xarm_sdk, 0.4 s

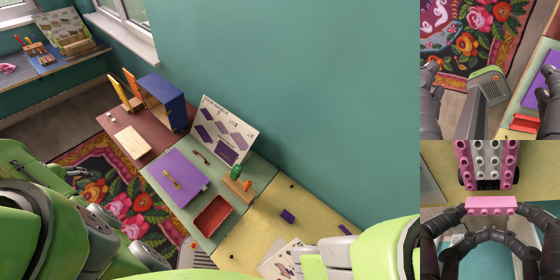R 38 -681 90, -30 -31 -90, 73 -69 0, 56, tips 19 -34 146, 18 38 146, -18 5 139, -18 -5 139. L 268 550 328, 0 0 -100, 90 -44 0, 126, tips 18 74 147, 18 -74 147, -18 -74 147, -18 74 147. Base. Camera 103 5 955, 56 4 -82, 8 -100 0
right.set_servo_cartesian([38.2, -680.8, 89.6, -179.9, 25.6, 46.8])
right.set_gripper_position(379)
right.move_thumb(18.9, -34.4, 146.1)
right.move_index(18.4, 37.9, 146.2)
right.move_middle(-18.4, 4.6, 139.0)
right.move_ring(-18.4, -5.2, 139.2)
left.set_servo_cartesian([268.5, 549.9, 328.4, 180.0, 0.1, 63.9])
left.set_gripper_position(850)
left.move_thumb(18.4, 74.0, 146.6)
left.move_index(18.4, -74.1, 146.5)
left.move_middle(-18.4, -74.1, 146.5)
left.move_ring(-18.4, 74.1, 146.5)
base.move(0.0, 0.0, 0.0)

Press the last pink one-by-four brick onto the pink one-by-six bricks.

right.set_servo_cartesian([35.8, -679.6, 80.5, -180.3, 26.0, 47.1])
right.set_gripper_position(278)
right.move_thumb(18.7, 5.7, 130.1)
right.move_index(20.4, -19.1, 119.2)
right.move_middle(-18.4, -18.9, 124.0)
right.move_ring(-18.4, 18.8, 123.2)
left.set_servo_cartesian([268.2, 549.8, 328.5, 180.0, 0.1, 63.9])
base.move(-0.1, -0.1, 0.0)
